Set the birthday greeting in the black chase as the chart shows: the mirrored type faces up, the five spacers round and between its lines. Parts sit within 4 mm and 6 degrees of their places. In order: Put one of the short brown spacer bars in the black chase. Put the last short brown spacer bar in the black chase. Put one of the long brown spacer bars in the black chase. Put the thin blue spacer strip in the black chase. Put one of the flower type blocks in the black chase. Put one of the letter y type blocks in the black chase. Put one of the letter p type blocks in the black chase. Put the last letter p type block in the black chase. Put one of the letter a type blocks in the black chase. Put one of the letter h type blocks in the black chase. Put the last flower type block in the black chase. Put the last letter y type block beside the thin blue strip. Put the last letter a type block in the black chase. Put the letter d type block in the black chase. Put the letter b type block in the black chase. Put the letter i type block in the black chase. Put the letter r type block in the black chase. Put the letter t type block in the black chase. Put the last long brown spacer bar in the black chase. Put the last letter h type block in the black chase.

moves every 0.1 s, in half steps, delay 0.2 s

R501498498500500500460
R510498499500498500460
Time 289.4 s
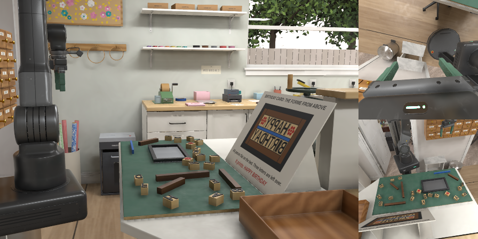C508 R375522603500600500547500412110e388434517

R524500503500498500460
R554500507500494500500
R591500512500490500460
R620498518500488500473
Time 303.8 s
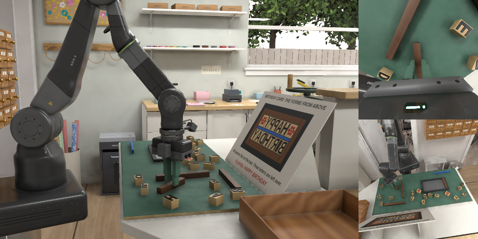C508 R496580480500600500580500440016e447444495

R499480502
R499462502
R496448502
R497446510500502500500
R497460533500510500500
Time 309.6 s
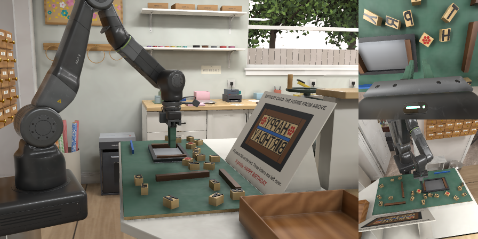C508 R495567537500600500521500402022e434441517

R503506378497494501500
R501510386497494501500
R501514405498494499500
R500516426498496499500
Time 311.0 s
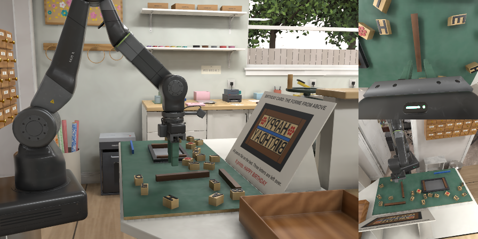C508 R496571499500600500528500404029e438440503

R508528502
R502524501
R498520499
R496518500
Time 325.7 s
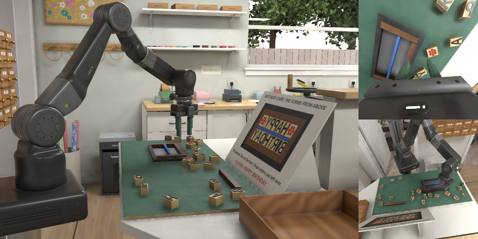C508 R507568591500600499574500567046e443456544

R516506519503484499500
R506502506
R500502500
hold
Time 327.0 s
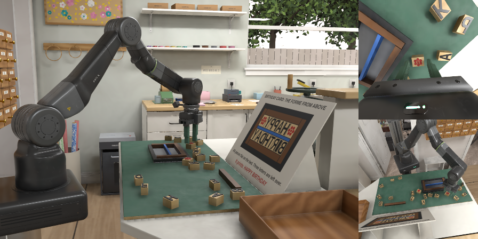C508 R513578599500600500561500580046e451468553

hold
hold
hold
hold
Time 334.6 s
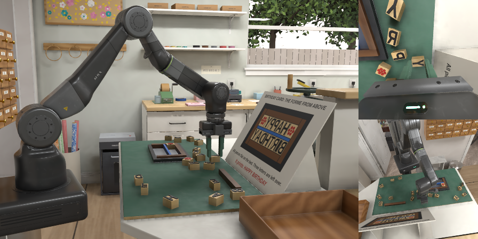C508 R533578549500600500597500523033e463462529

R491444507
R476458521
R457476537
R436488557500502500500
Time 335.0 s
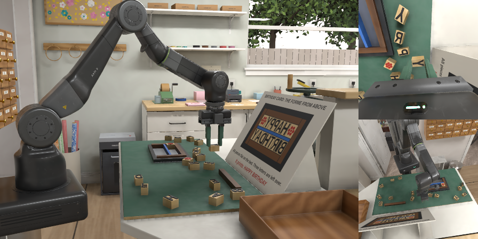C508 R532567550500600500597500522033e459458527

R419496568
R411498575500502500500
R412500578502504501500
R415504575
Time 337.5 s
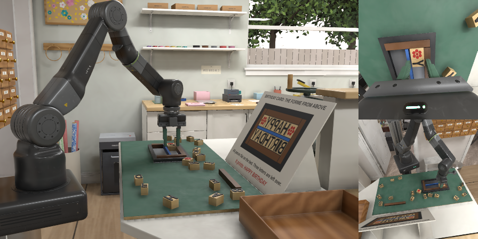C508 R493577586500600500598500518043e439455546

hold
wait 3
R499482497
R500464496
R510454483502498501500
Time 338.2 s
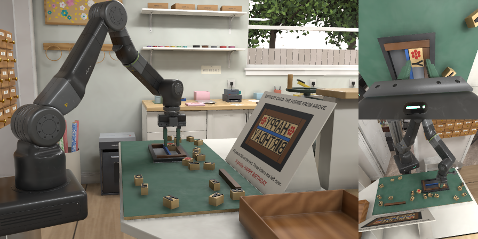C508 R493577586500600500598500518039e439455546

R525452466500496500507
R548464440501492498500
R566482416500488500500
R576496404500488500500
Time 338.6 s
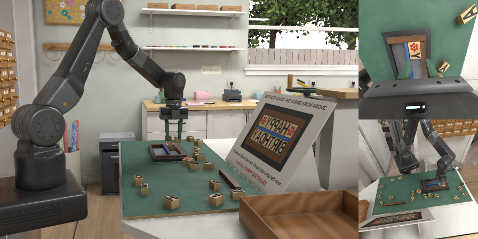C508 R496568582500600500598500520039e438451540

R575506402500488500500
R564512417500490500500
R551514435498492499500
R530512457498494499500
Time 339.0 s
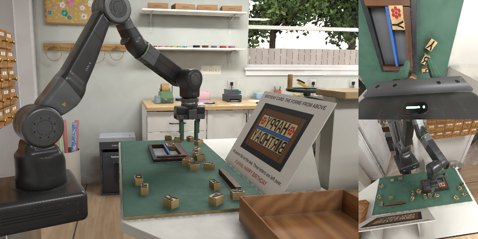C508 R514567560499600501596500529046e448452530

R514506476
R505504491
R501504498
R498502499
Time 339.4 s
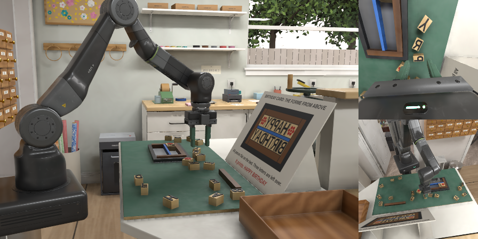C508 R520569552499600500594500533046e452453528

R498500499
hold
hold
R497514498501502498500
R497528498501504498500
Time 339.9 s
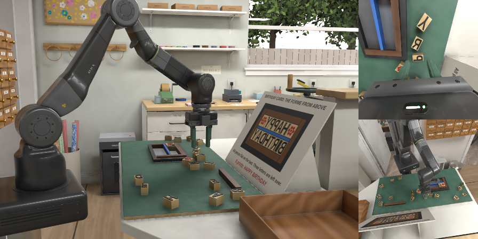C508 R521570552500600500595500533046e452454528

R497532498
R498528499
R498518499
R498508499500500500481
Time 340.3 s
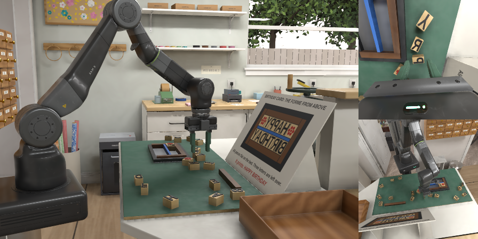C508 R521575552500600500595500531046e454455530

R498502499
hold
hold
hold
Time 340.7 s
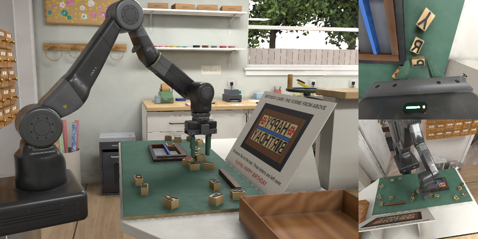C508 R520578552500600500595500531044e456457530

hold
R498498499500500500492
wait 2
R498480499
R498462499
R497448501
R492446505
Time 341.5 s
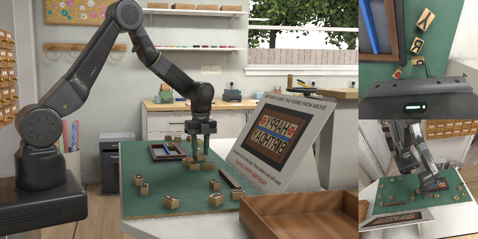C508 R521575552500600500595500531033e454455529

R479460520500504500500
R461478537500506500500
R443490557500508500500
R431498568500508500500
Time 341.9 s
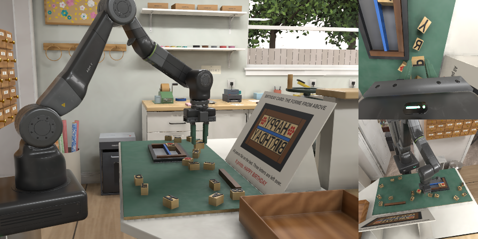C508 R517566555500600500596500529033e447451529

R426504572500508500500
R433510569502510501500
R443512557502508501500
R455514543500506500500
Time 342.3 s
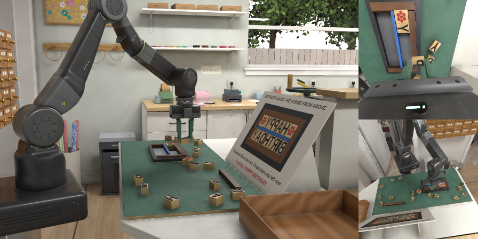C508 R502566570501600500597499523033e439449535

R470510526
R485506514502502501500
hold
R498500499
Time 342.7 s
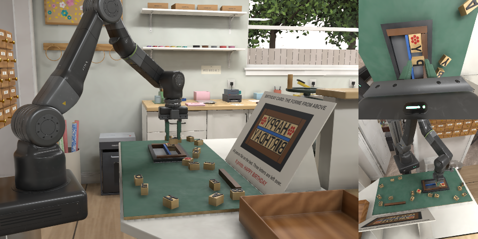C508 R494569578501600500598499519033e436450538

hold
hold
hold
R499504497
R499510497
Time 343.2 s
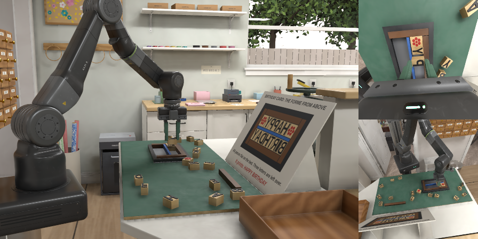C508 R494569579500600500598500518033e436450539

R499518497
R499522497
R500522500500500500500
R501520503
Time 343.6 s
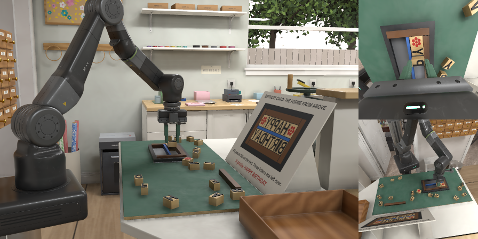C508 R494573579500600500598500519033e438451540

R502516504
R502510501500500500510
R500504500500500500506
hold
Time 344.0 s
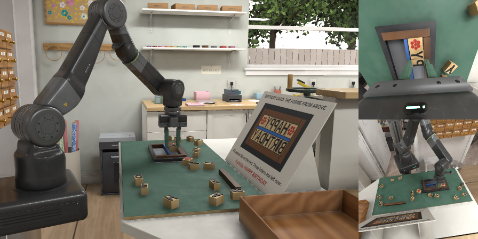C508 R494577580500600500598500518033e440453543

hold
hold
hold
hold
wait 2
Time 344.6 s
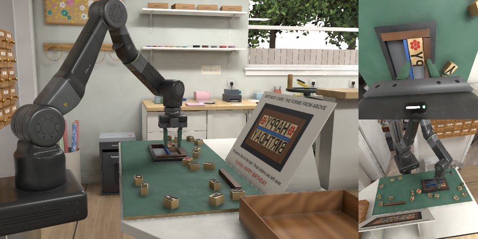C508 R494577580500600500598500518043e440453543

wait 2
R499484497
R500466500500502500500
R505452515501510498500
R513450533500522500507
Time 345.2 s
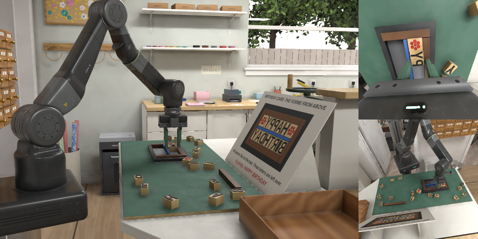C508 R494575580500600500598500518039e439452541

R525464564500544500500
R535480593500564500500
R543492614500576500500
R545498623500582500500
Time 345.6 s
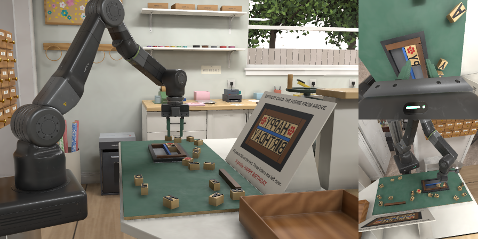C508 R499566591500600500600500492039e440455546

R545504620500582500500
R541510611501576498500
R535514593503564499500
R528514570503550499500
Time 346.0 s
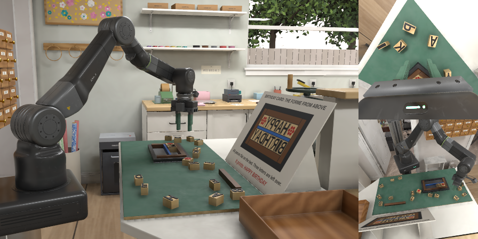C508 R507566615500600499581500442046e445468559

R517510543503532499500
R508506521501516498500
R503502507501506498500
R500504500
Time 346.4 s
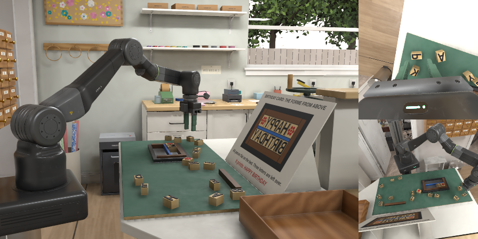C508 R514570632500600499552500415046e450485570

hold
hold
hold
hold
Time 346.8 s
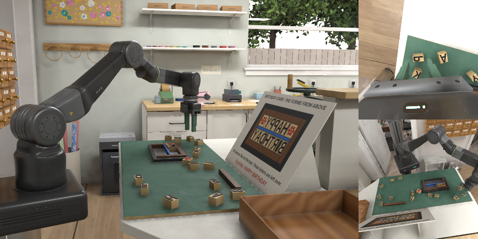C508 R514570633500600500551500414046e450485570

hold
R500496496
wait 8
R500512500
R500528500502498501500
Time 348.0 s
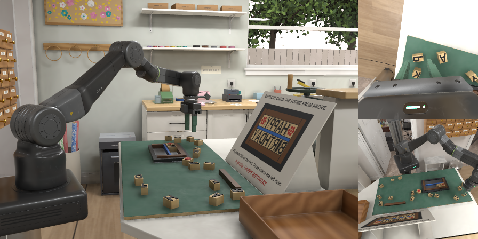C508 R514570633500600500551500414046e450485570

R501532498
R499528497500498500500
R499518497
R499508497500500500481
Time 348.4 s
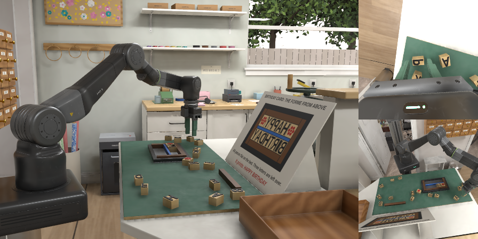C508 R514576633500600500552500414046e451487571

R499502497
hold
hold
hold
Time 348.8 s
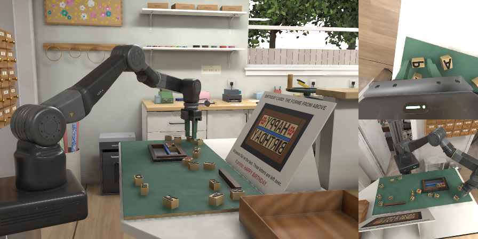C508 R514578633500600500552500415033e452489572

hold
R499498497500500500492
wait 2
R499480497
R499460497
R499446495500502500500
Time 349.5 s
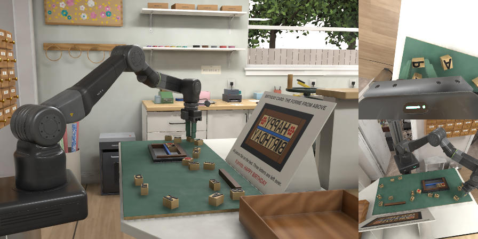C508 R514577633500600500552500415033e451488571

R496444491500508500500
R490458471500524500500
R481474449500544500500
R475488425500568500500
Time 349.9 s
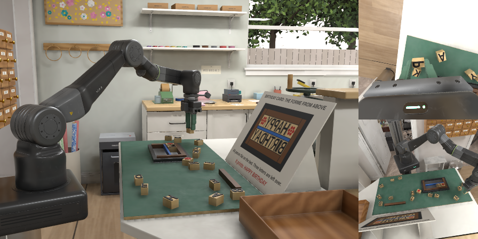C508 R514567632500600500547500412033e450484570

R468494406500586500500
R464498397500594500500
R465498395500598500500
R465498395500598500500
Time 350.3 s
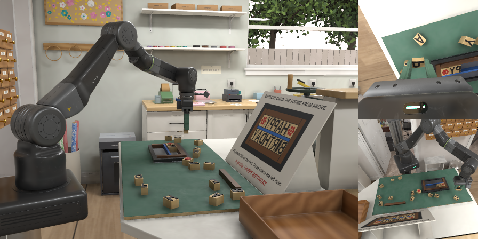C508 R507565611500600500484500401033e444465556

R465498395500596500500
R465504400499592502500
R468508406499588502500
R472512423498574499500
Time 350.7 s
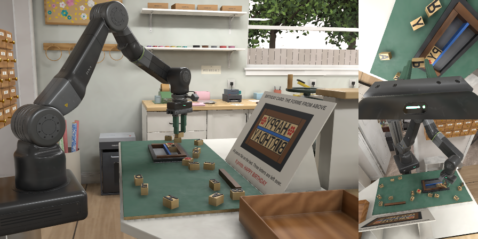C508 R499566588500600500421500438033e439453543

R478514440498556499500
R486510461500536500500
R493506480500518500500
R496502491
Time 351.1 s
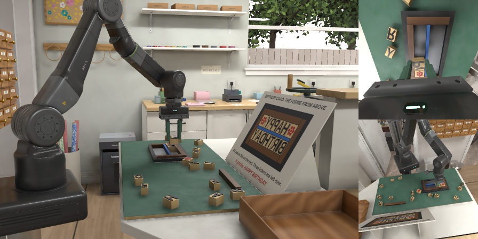C508 R495569575500600500403500476033e437449537

R498500496500502500500
hold
hold
hold
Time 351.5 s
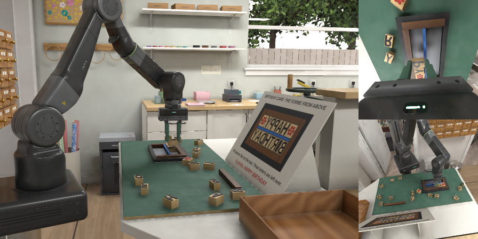C508 R495569574500600500402500482033e437449536

hold
hold
R497500501
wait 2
R499498497
hold
R499504497
R499510497
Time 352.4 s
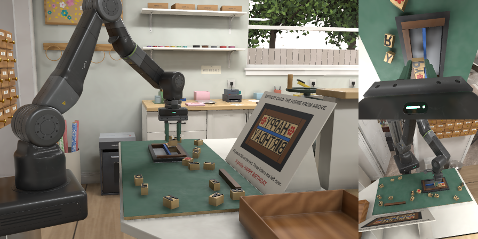C508 R495569574500600500402500482033e437449536

R498518499
R498522499
R500522500
R502520504
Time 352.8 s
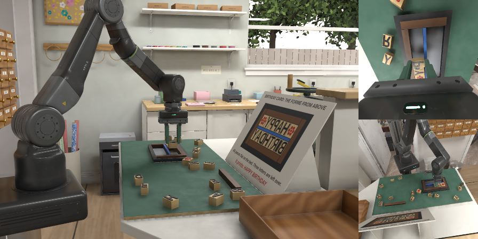C508 R495573574500600500402500482033e438450537

R502514504
R501510503500500500510
R502506501500500500506
hold
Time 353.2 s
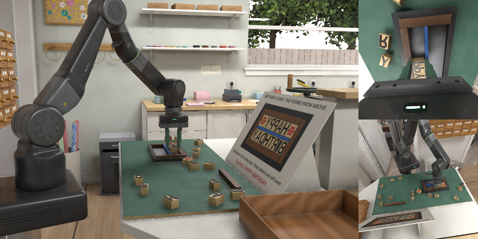C508 R495577574500600499402500481033e440452540

hold
hold
hold
R497482498
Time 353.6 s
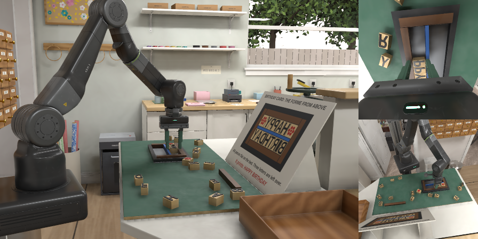C508 R495577575500600499402500481039e441453540

R499466502
R506454510501496498500
R516452524500488500507
R534462548500478500500
R550480572500468500500
